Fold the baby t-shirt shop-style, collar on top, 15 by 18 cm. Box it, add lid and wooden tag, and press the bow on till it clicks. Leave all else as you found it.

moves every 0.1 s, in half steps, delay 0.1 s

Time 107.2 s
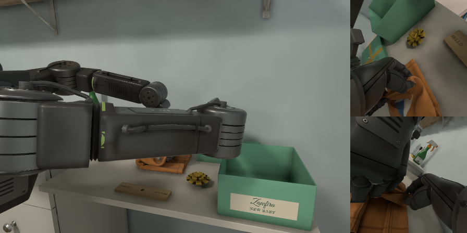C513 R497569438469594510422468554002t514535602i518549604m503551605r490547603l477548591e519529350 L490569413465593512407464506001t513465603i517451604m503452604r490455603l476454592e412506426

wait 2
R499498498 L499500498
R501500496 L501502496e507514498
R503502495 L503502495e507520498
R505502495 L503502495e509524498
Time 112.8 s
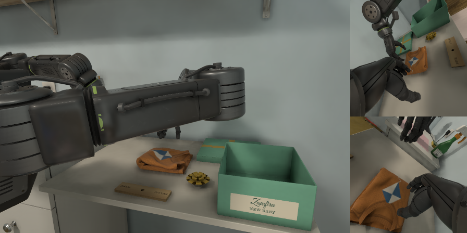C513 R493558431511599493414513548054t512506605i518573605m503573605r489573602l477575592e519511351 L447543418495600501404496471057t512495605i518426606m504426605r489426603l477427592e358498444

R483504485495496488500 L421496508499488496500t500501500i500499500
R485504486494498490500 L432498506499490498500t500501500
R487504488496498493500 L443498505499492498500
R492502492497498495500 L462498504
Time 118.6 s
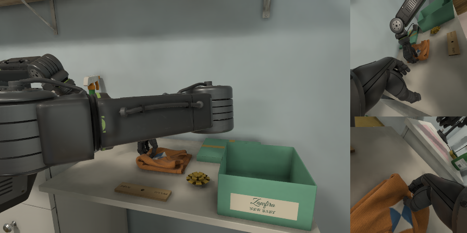C513 R476577430511599497405511528005t514535601i518551603m503555604r489554602l476555592e516520357 L429543420500600500408500462059t512497605i518425606m503425605r489424603l477423591e337501442

R505500497t500505498i499495499m500496499r500496500l501497500
R505502497t501506498i500494499m500496500r500496500l500496500
R505502497
R505500495t501506498m500497500
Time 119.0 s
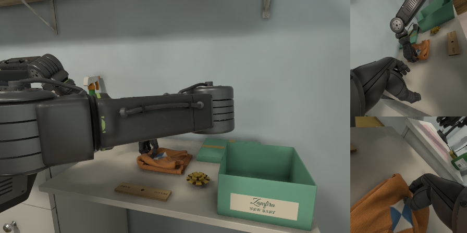C513 R476577429511599497405511528003t514536601i517550604m503552604r489551602l477552592e516520357 L429543420500600500408500462059t512497605i518425606m503425605r489424603l477423591e337501442

R505500495t501508497i499494498m500497499r500497500l500498500
Ri499493498m500497499
Rm500497499l500498500
hold
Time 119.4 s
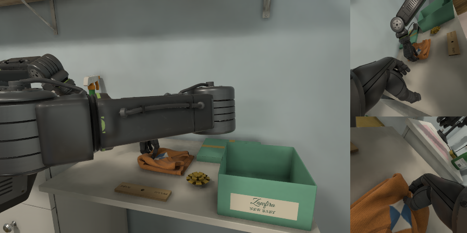C513 R477577429511599497405511528002t514536601i517550604m503550604r489548603l477549592e517520356 L429543420500600500408500462059t512497605i518425606m503425605r489424603l477423591e337501442

Rt501509497m500497499r500498500
Ri500493498
Rl500499500
Ri500492497m501496499
Rt501510496r500499499
Ri500491497l500499500
Rr500499500
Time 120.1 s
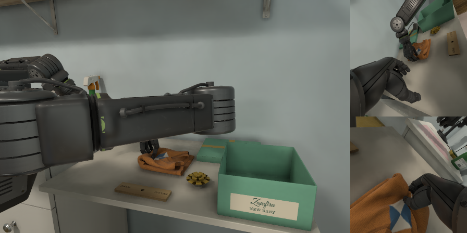C513 R477577429511599497405511528001t514536602i518550605m504550605r489546602l477548592e517520356 L429543420500600500408500462059t512497605i518425606m503425605r489424603l477423591e338501442

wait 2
R501494498
R502488499
R503480497m500496498
R503474497
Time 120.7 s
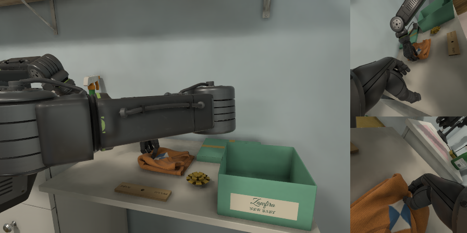C513 R478576429511599496405512528001t514536602i518550605m504550605r489546603l477547592e517520356 L429543420500600500408500462059t512497605i518425606m503425605r489424603l477423591e337501442

R503468497500502500500
R505466495
R507464496500502500500
R510462494e505480491
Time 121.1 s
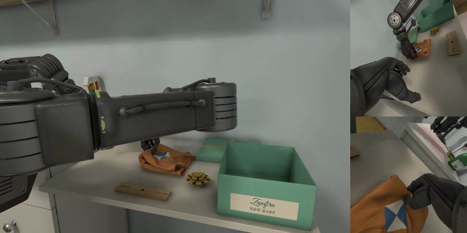C513 R478571429511599496405511529001t514536602i518550605m504550605r489546602l477547592e517518355 L429543420500600500408500462059t512497605i518425606m503425605r489424603l477423591e337501442

R510458494500502500500e502476492
R510458494500502500500 Le498498499
R510460492500502500500
R512458493500504500500
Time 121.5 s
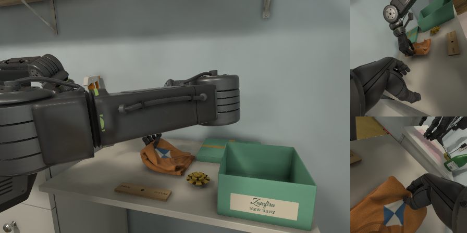C513 R480565428511599496405511530001t514536602i518550605m504550605r489546602l477547592e518514354 L429543420500600500408500462059t512497605i518425606m503425605r489424603l477423591e337501442

R515460492
R515462490
R515464492500502500500
R515466492e503482490
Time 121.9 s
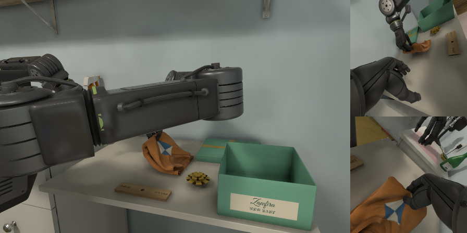C513 R483558427511599496406511532001t514536602i518550605m504550605r489546602l477547592e519511352 L429543420500600500408500462059t512497605i518425606m503425605r489424603l477423591e337501442

R515468492500502500500e500474492
R515472492500502500500e500474492
R514476493
R512480493500502500500 L498498499
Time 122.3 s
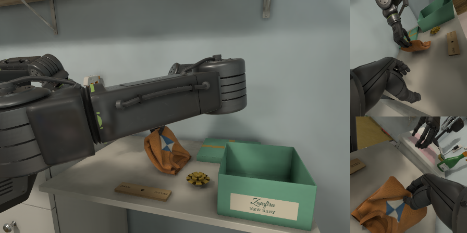C513 R485553426511599496406511533001t514536602i518550605m504550605r489546602l477547592e519507350 L429543420500600500408500462059t512497605i518425606m503425605r489424603l477423591e337501442

hold
R501492496
hold
hold
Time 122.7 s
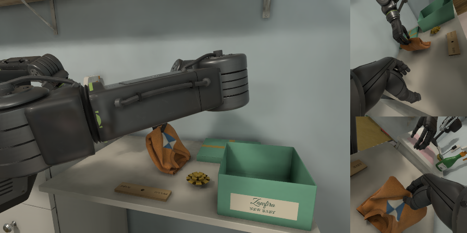C513 R487550425510599496406511534001t514536602i518550605m504550605r489546602l477547592e520506349 L429543420500600500408500462059t512497605i518425606m503425605r489424603l477423591e337501442

hold
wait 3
R501492498e499494502 L499492498e502492501
R501480498e499482502 L499482498e502480501
R499466498e499466502 L499466498e502466501
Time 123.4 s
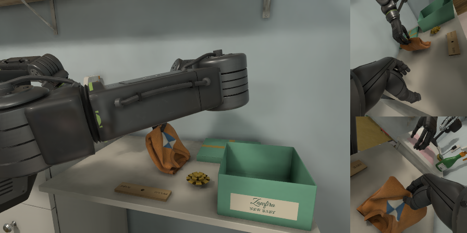C513 R487550425510599496406511534001t514536602i518550605m504550605r489546602l477547592e520506349 L429542420500600500408500462059t512497605i518425606m503425605r489424603l477423591e337500442

R499452498e499454504 L499452498e502454501
R499438498e497444503 L499438498e500444500
R499430498e497440503 L501432498e501440498
R498438499e497446503 L501438498e501446498
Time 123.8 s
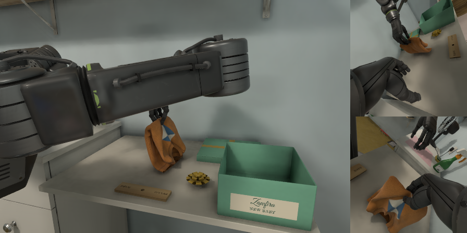C513 R487541425511599496406511534001t514536602i518550605m504550605r489546602l477547592e520496349 L429534420500600500408500462059t512497605i518425606m503425605r489424603l477423591e337490441

R498450499e499456504 L499450498e502454501
R500450500e499454504 L499450498e502452501
R499448498e499450502 L498448499e500450500
R499448498e499450502 L498448499e502450501
